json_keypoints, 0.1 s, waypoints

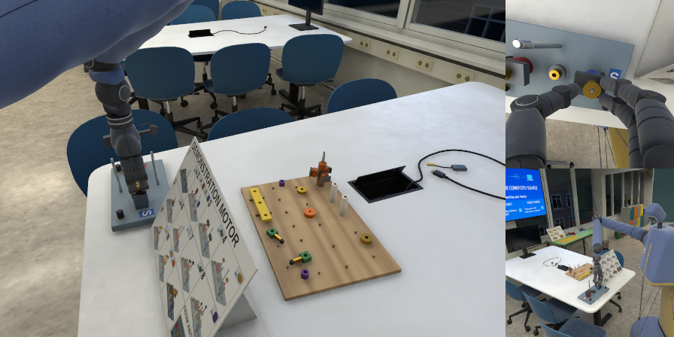R 609 -41 98, 1 0 -100, -55 -83 0, 31, tips 0 -28 176, 15 25 178, -15 26 178. Base. Camera 123 -710 650, 71 42 -56, 51 -86 -1
{"arm": {"points": [607.8, -41.3, 218.5, 622.5, -19.9, 98.6, 594.6, -62.3, 98.3], "thumb": [0.0, -27.5, 176.0], "index": [15.2, 25.5, 177.6], "middle": [-15.2, 26.0, 177.8]}, "base": [0.0, 0.0, 0.000]}

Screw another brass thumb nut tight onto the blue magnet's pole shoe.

{"arm": {"points": [606.5, -41.8, 219.3, 607.1, -15.5, 99.5, 607.1, -66.4, 99.1], "thumb": [0.0, -27.2, 175.9], "index": [15.2, 24.7, 177.5], "middle": [-15.2, 24.6, 177.7]}, "base": [0.3, 0.0, 0.001]}
